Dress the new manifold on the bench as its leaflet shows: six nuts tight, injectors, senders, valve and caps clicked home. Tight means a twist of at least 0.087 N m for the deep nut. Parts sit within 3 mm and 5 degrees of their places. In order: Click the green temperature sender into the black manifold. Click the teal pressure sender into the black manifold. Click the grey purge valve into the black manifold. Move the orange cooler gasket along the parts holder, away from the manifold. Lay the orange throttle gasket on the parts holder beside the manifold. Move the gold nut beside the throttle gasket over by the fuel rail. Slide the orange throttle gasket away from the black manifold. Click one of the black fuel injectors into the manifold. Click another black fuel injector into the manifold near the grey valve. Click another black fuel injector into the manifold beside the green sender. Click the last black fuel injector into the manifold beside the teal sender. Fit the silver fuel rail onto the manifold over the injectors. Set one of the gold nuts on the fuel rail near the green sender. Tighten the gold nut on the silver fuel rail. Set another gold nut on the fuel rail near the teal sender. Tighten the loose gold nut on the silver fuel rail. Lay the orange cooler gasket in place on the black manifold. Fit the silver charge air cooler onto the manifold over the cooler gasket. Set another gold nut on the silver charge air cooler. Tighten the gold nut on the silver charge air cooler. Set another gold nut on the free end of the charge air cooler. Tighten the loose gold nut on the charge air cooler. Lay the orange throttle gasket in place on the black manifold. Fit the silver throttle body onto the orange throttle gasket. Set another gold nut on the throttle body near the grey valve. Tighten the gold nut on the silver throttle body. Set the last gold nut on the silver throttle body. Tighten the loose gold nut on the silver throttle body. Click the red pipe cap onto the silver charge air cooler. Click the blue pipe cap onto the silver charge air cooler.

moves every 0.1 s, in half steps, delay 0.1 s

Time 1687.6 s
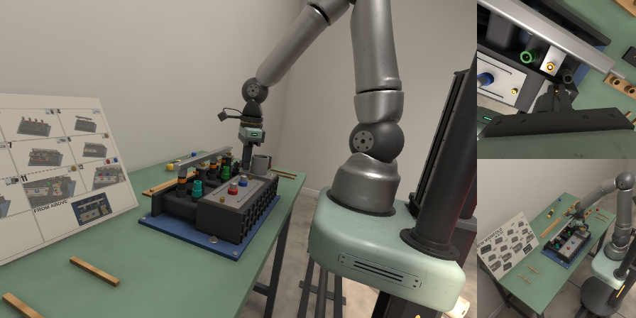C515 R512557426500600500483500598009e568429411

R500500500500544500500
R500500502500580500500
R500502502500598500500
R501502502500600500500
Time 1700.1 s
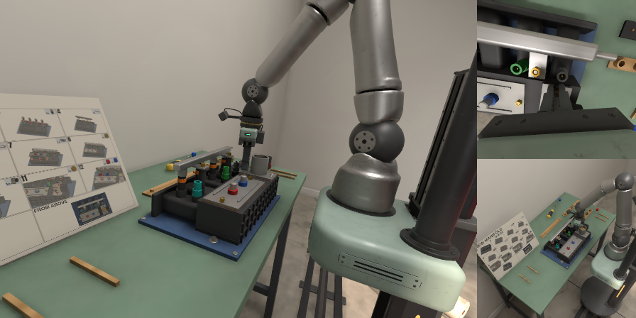C515 R512558426500600500524500597009e567429411

R501502502500602500500
R501502502500596500510
R500500500500558500506
R500500500500520500500
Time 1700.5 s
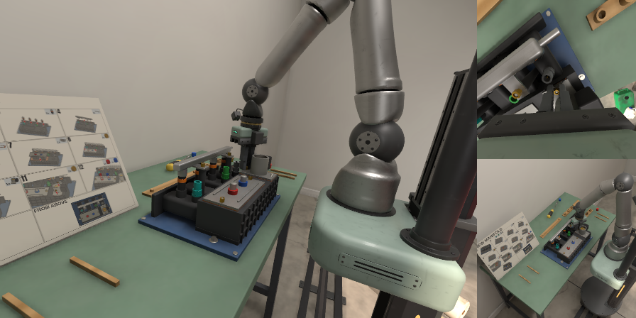C515 R512558426500600500581500558019e566428408

hold
R500500500500492500500
R500500500500456500500
R499500498500418500500
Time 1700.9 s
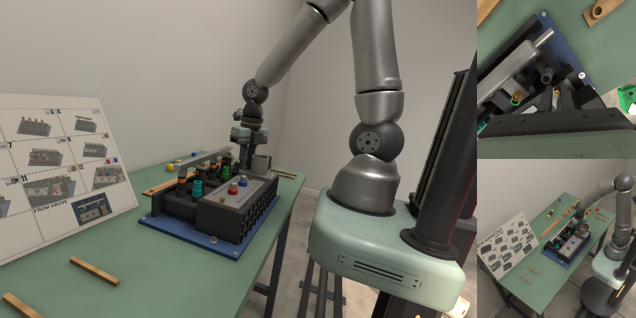C515 R512558426500600500579500561015e566428408

R499500498500402500500
R499500498500400500500
R499500498500400500500e506502518
R500502498500406500485
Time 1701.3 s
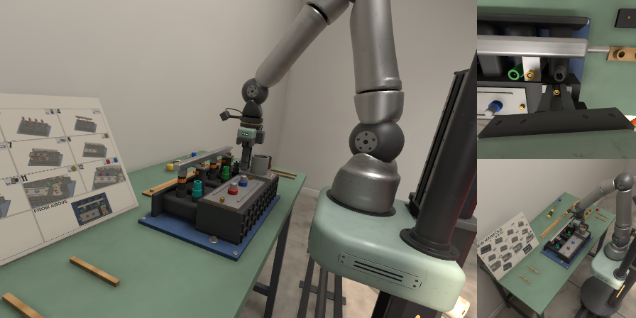C515 R512558426500600500519500598015e566428409

R500502500500442500500
R500500500500480500500
hold
R500500500500508500500
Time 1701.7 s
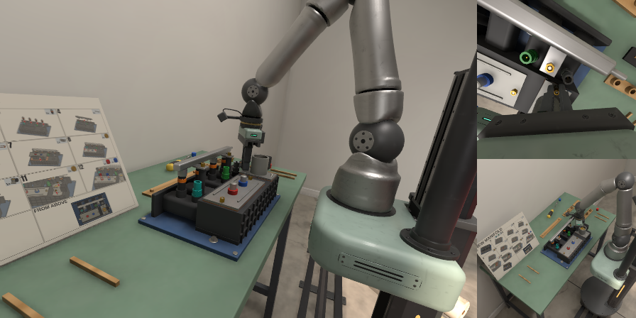C515 R512558426500600500483500598009e567429412

R500500502500542500500
R500500502500580500500
R501500502500598500500
R501500502500602500500
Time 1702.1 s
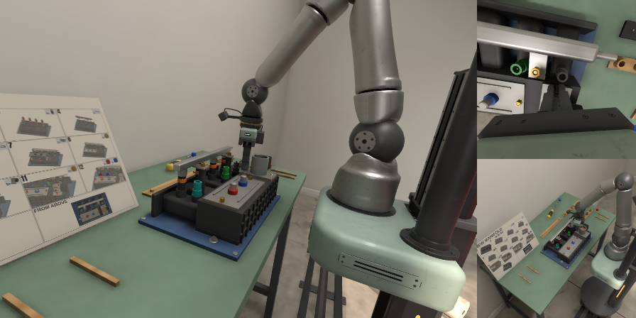C515 R512558426500600500524500597009e567429411

R501500502500602498500
R502500500500594498510
R502500500500558500506
hold
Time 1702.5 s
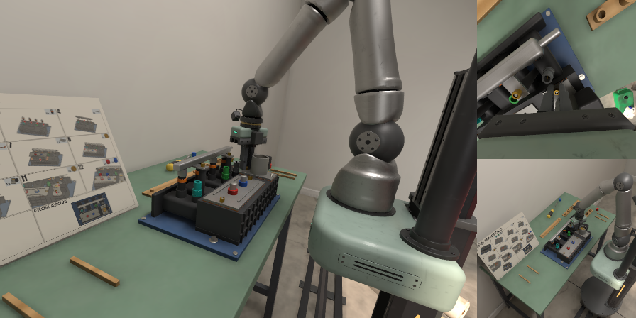C515 R512558426500600500581500558009e566428408

hold
R500500500500500500500
hold
hold
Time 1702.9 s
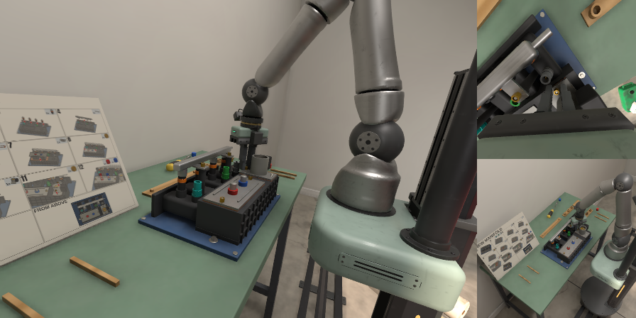C515 R512558426500600500583500555015e566428408

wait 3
R499500498500456500500
R499498498500414500500
R500498498500400500500
R500500498500400500500
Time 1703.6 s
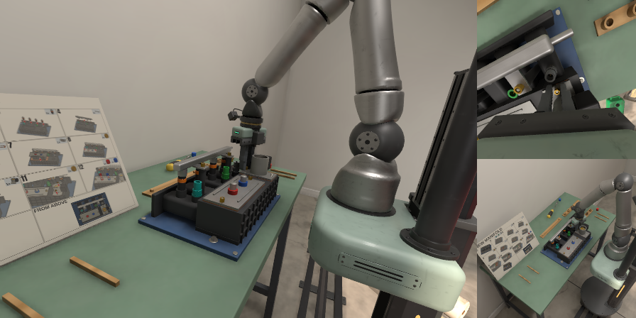C515 R512558426500600500562500579015e566428408

R499500498500400500500e507502516
R499500498500406500485
R500500500500442500500
R500500500500480500500
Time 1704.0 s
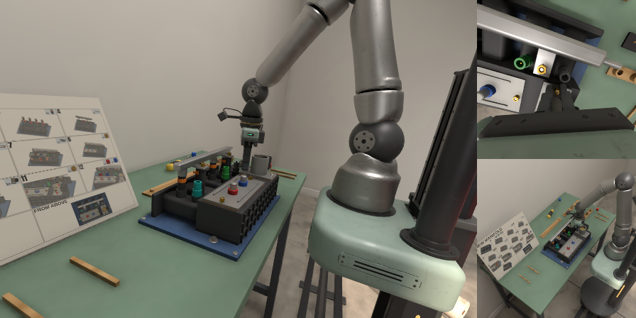C515 R512557426500600500492500600009e567429411

hold
R500500500500508500500
R500500502500542500500
R500500502500580500500
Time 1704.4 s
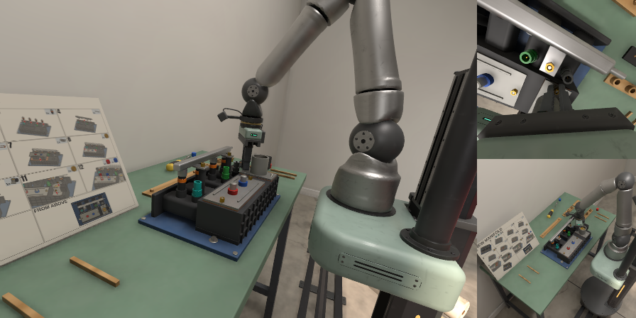C515 R512557426500600500485500599009e567429411

R501500502500598500500
R501500502500602500500
R501500502500600500500
R501500502500594500510
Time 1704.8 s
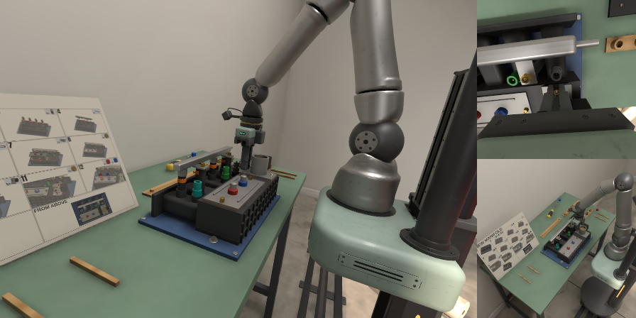C515 R512557426500600500551500586009e566428409

R502500500500558500506
R500500500500520500500
hold
R500500500500492500500
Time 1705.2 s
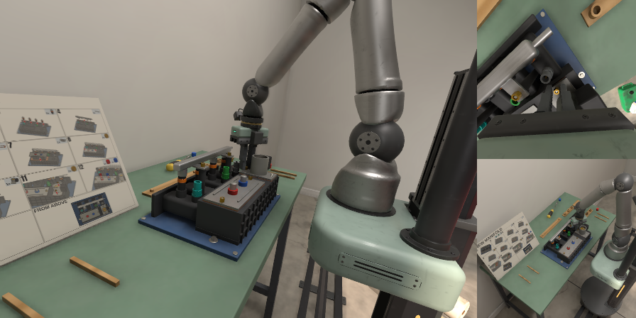C515 R512557426500600500583500556015e566428408

R500500500500456500500
R498500500500420500500
R499500498500402500500
R499500498500400500500
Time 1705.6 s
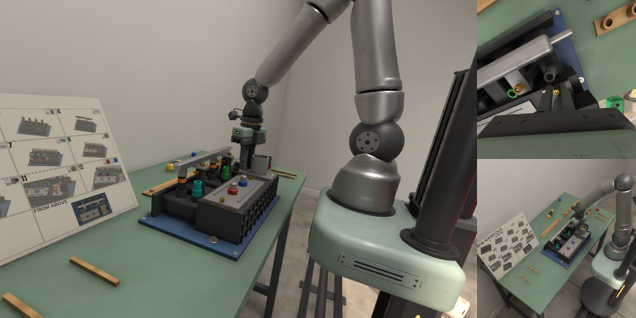C515 R512557426500600500562500579015e566428408

R499500498500400500500e506502518
R499500498500406500485
R500500498500440500500
hold
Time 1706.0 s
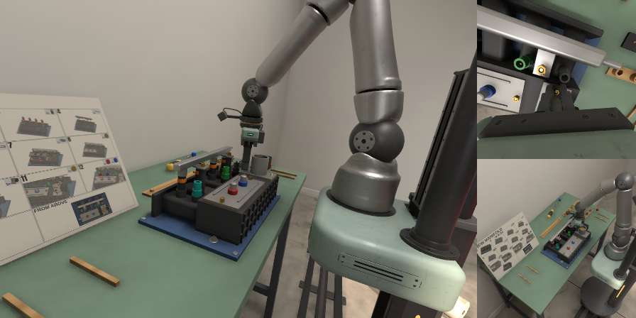C515 R512557426500600500492500600010e567429411

hold
R500500500500508500500
R501502502500544500500
R501502502500580500500
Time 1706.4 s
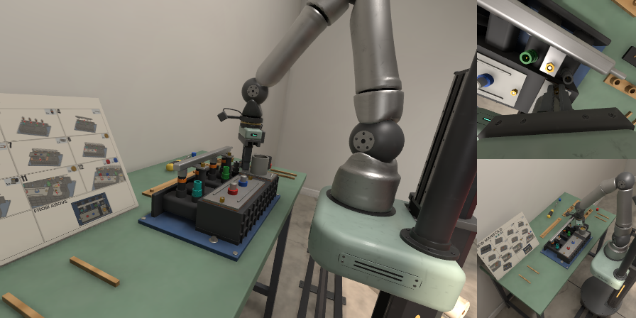C515 R512557426500600500485500599009e567429411

R501502502500598500500
R501502502500602500500
R501502502500600500500
R502502500500594500510
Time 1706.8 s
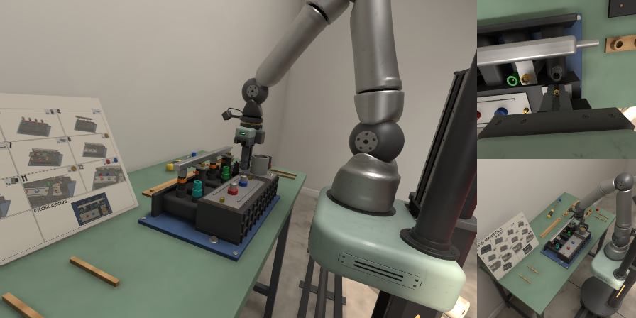C515 R512557426500600500550500586009e566428409

R502502500500560500506
hold
hold
hold
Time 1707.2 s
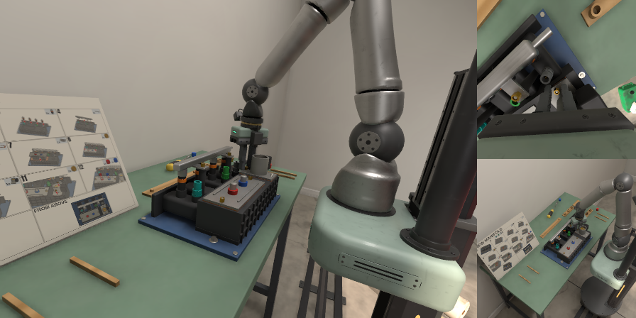C515 R512558426500600500583500555019e566428408

hold
R500500500500492500500
R498500500500458500500
R498500500500420500500
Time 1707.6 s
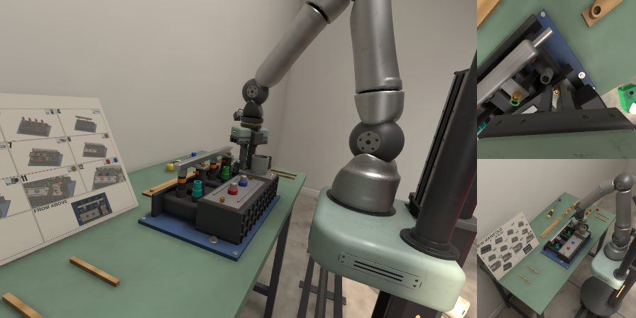C515 R512558426500600500582500558015e566428408

R499500498500402500500
R499500498500400500500
R500500498500398500500
R500500498500406500485e508502516
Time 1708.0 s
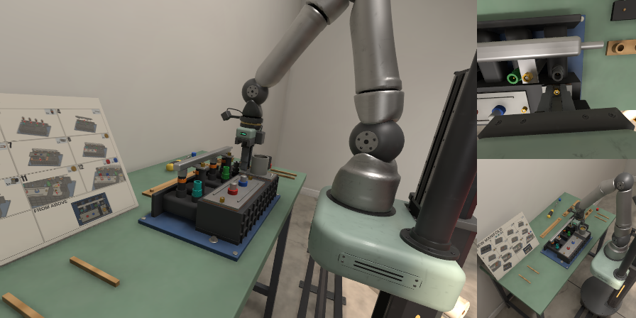C515 R512558426500600500528500596015e566428409

R500500498500442498500
R500500500500480500500
hold
R500500500500500500500
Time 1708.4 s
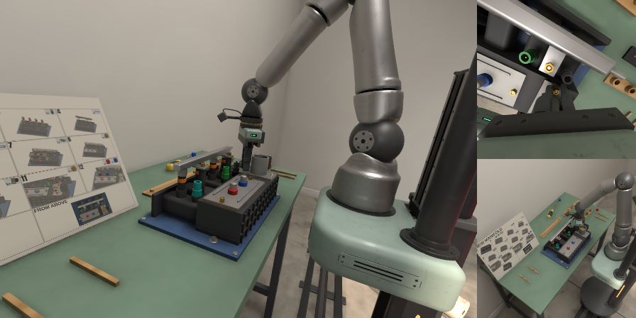C515 R512558426500600500483500599009e567429412

hold
R500500500500508500500
R500500502500544500500
R500500502500580500500
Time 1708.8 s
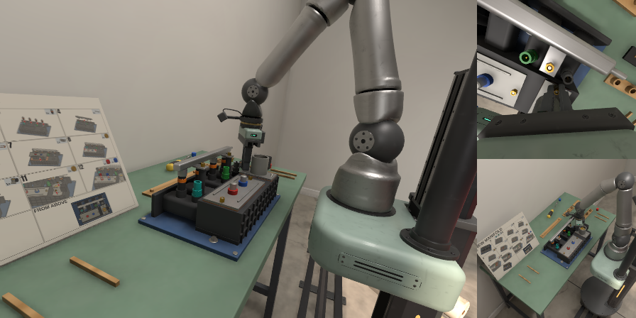C515 R512558426500600500485500599009e567429412

R501500502500596500500
R501500502500600500500
R501500502500602500500
R501500502500594500510
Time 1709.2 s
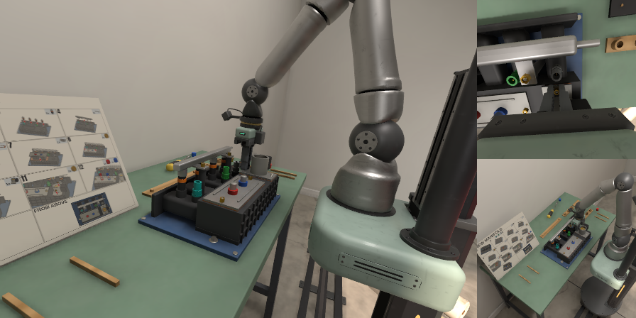C515 R512558426500600500550500587009e566428409

R502500500500558500506
R500500500500520500500
hold
R500500500500494500500
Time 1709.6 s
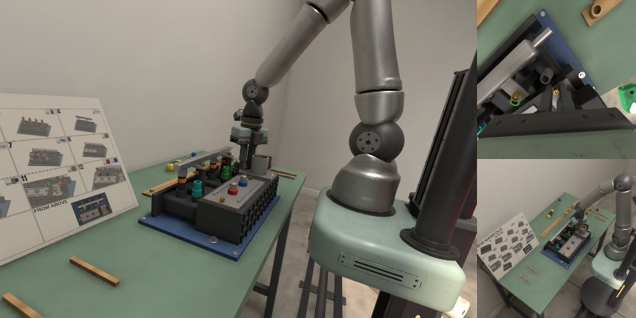C515 R512558426500600500583500556015e566428408

R500500500500458500500
R498500500500418500500
R499500498500402500500
R499500498500398500500
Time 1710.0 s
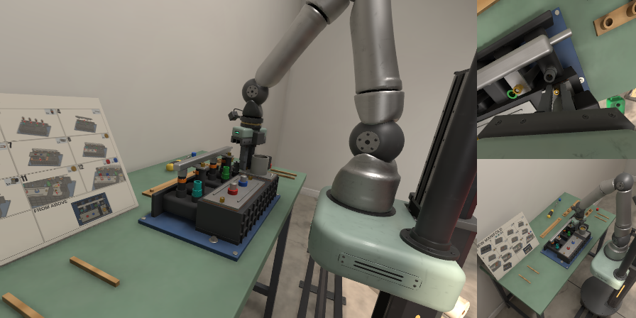C515 R512558426500600500562500579015e566428409

R499500498500398500500
R499500498500406500485e507502516
R500500498500442500500
R502500500500480500500
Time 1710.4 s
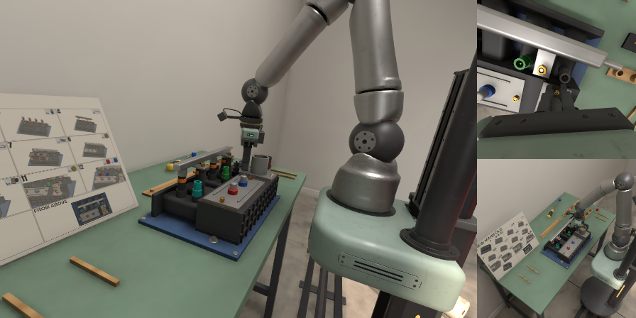C515 R512558426500600500492500600010e567429411

hold
R502500500500508500500
R501500502500544500500
R501500502500582500500
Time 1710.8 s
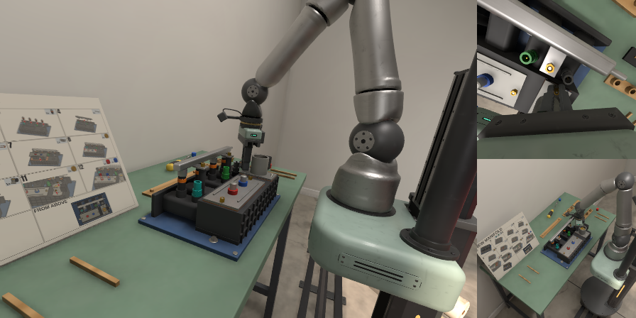C515 R512558426500600500484500599009e567429412

R501500502500600498500
R501500502500602498500
R503500503500602500500
R504500501500596500510
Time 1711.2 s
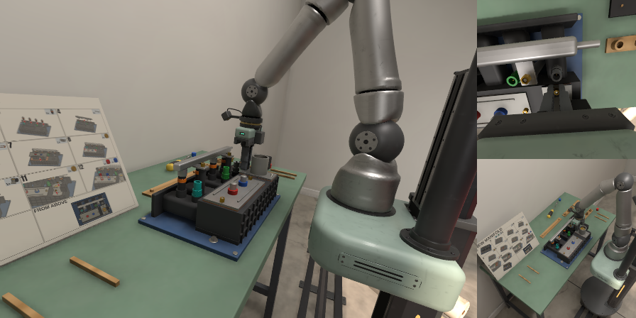C515 R512558426500600500550500587009e566428409

R502500500500560500506
hold
hold
R500500500500492500500
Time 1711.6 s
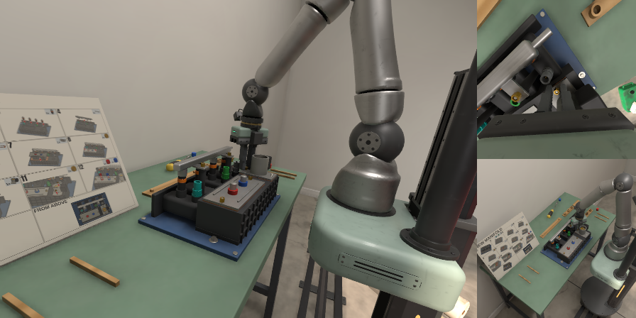C515 R512558426500600500583500555015e566428408

R498500500500458500500
R499500498500420500500
R499500498500402500500
R500500498500398500500
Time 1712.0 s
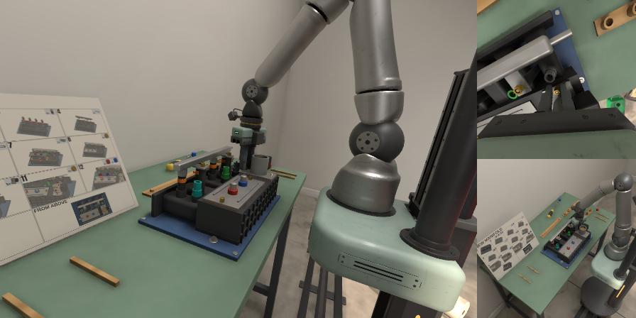C515 R512558426500600500562500578015e566428408

R499500498500398500500e506502518
R500500498500406500485
R500500500500442500500
R500500500500480500500
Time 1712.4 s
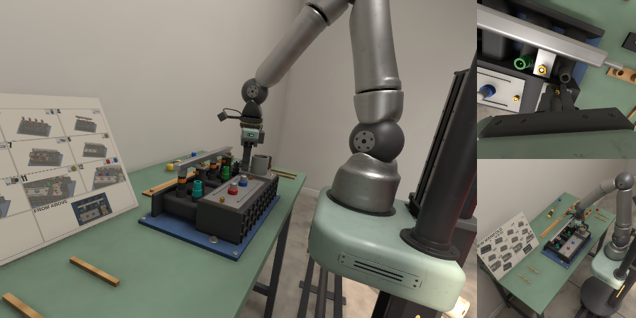C515 R512558426500600500492500600010e567429411

hold
hold
hold
R500500502500542500500
R500500502500586500500
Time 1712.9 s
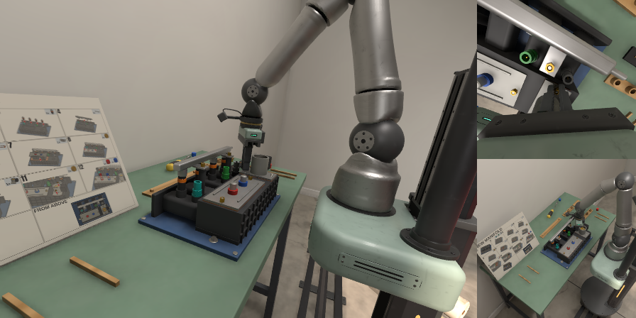C515 R512558426500600500483500599009e567429412

R500502502500600500500
R501502502500600500500
R501502502500600500500
R501502502500594498510
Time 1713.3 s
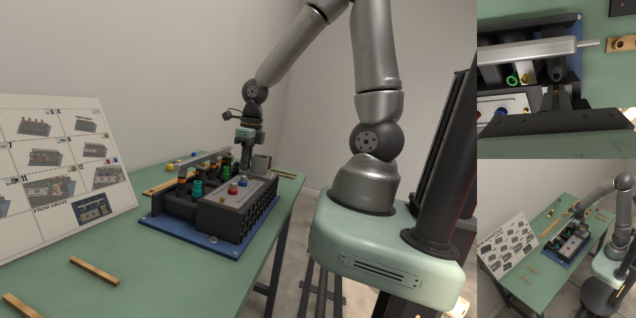C515 R512558426500600500550500586009e566428409

R500502500500558500506
R500500500500520500500
hold
R500500500500492500500
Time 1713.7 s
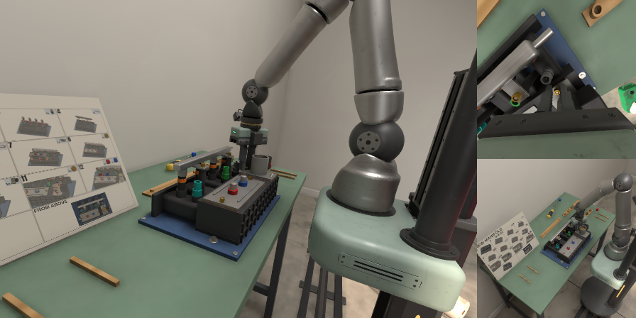C515 R512558426500600500583500556015e565428408

R498500500500458500500
R498500500500420500500
R499500498500402500500
R499500498500398500500
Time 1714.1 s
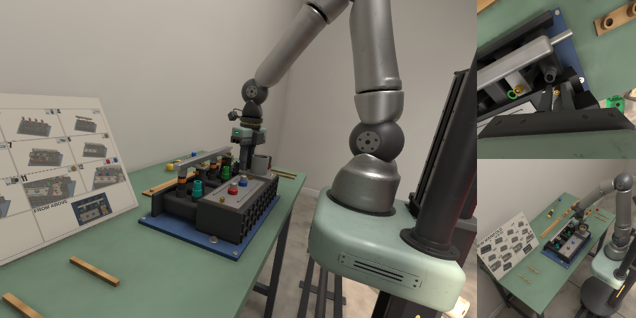C515 R512558426500600500562500579015e566428409

R500500498500398500500e508502516
R500500498500406500485
R500500498500442500500
R500500498500480500500
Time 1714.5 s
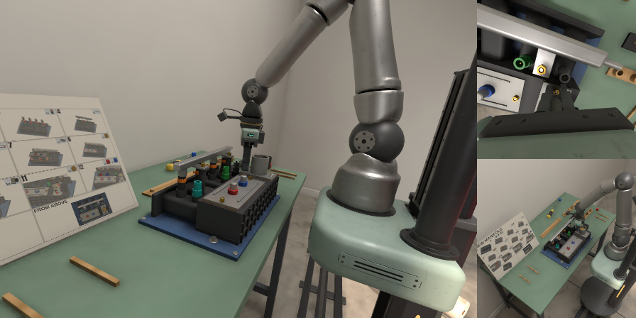C515 R512558426500600500492500600013e567429411

hold
R500500500500508500500
R500500502500544500500
R500500502500582500500
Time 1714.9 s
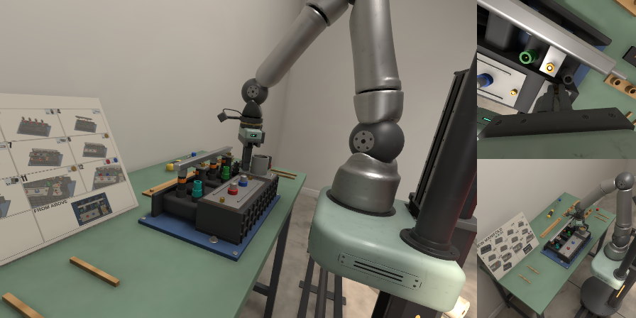C515 R512558426500600500485500599009e567429412

R500502502500598500500
R501502502500600500500
R501502502500600500500
R501502502500594500510
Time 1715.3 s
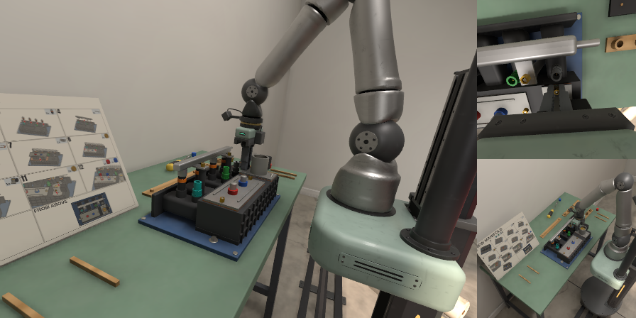C515 R512558426500600500550500586009e566428409

R500502502500560500506
R500500500500514500500
R500500500500462500500
R499500498500420500500
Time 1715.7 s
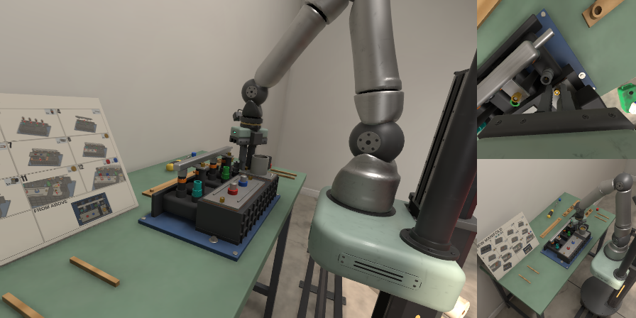C515 R512558426500600500582500557015e565428408

R499500498500402500500
R499500498500398500500
R500500498500398500500
R500500498500406500485e508502516
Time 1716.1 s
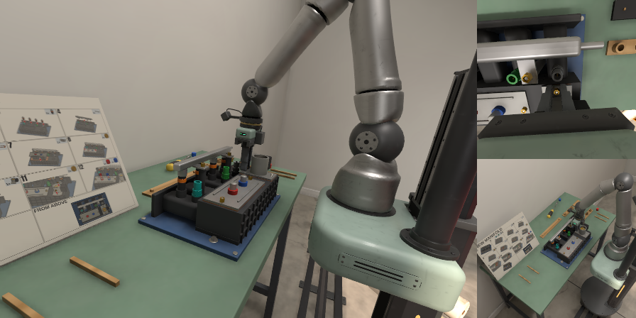C515 R512558426500600500528500596015e566429410

R500500498500442500500
R500500500500480500500
hold
R500500500500506500500
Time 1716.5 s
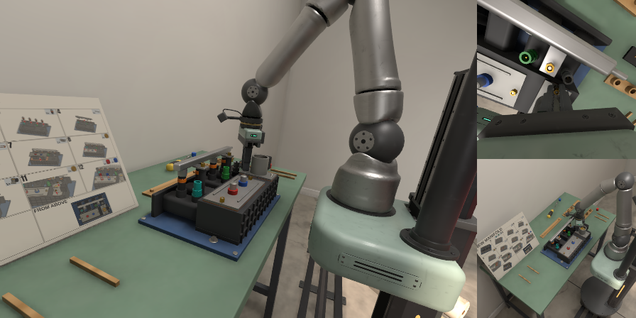C515 R512558426500600500483500598009e567429412

R500500502500540500500
R500500502500570500500
R500500502500552500500
R500500502500520500500
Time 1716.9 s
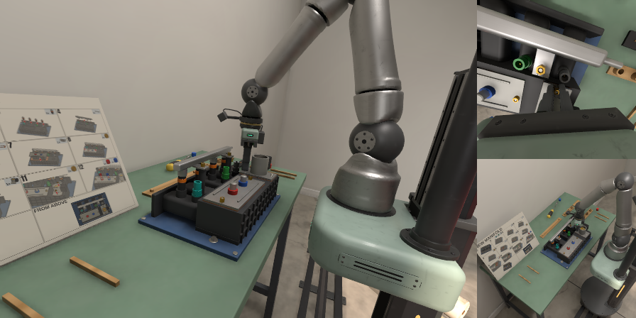C515 R512558426500600500509500600010e567429411

hold
hold
R500500502500538500500
R500500502500570500500
